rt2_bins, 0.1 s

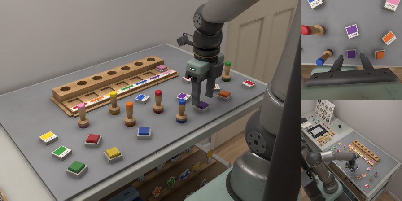R 289 -55 911, 0 0 -100, 11 -99 0, 54. Camera -229 556 1371, 67 -54 -51, -64 -77 -1

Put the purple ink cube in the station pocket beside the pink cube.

0 128 128 126 128 128 127 130
